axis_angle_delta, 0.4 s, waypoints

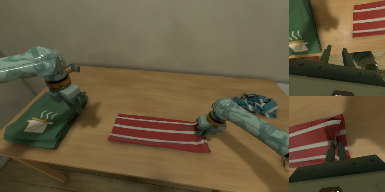R 484 -228 825, 0 12 -99, -1 -99 -12, 12. L 421 334 1012, 0 0 -100, -33 -94 0, 36. Base. Head 8 45. Camera 136 11 1408, 70 10 -71, 14 -99 0

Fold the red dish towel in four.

right position: 0.0 -1.4 0.0; rotation: -1.00 0.05 0.02 2.8; gripper: 3.1
left position: 0.0 0.0 0.0
base: 0.0 0.0 0.0
